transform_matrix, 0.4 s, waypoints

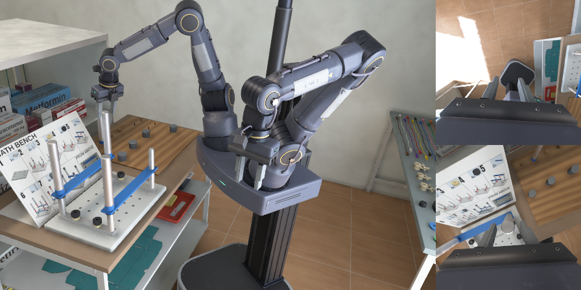R 454 -377 1051, 8 -23 -97, -94 -33 0, 52. L 296 339 1138, 0 0 -100, 43 -90 0, 42. Base. Camera 765 898 1618, -48 -74 -47, -86 51 8
right matrix: 0.322 -0.944 0.077 0.454 -0.915 -0.331 -0.231 -0.377 0.244 0.004 -0.970 1.051; gripper: 0.052
left matrix: 0.901 0.434 0.000 0.296 0.434 -0.901 0.003 0.339 0.001 -0.002 -1.000 1.138; gripper: 0.042
base: 0.000 0.000 0.000

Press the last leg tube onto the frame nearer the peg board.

right matrix: 0.293 -0.953 0.070 0.464 -0.924 -0.301 -0.234 -0.423 0.244 0.004 -0.970 1.080
left matrix: 0.901 0.434 0.001 0.296 0.434 -0.901 0.003 0.339 0.002 -0.002 -1.000 1.138
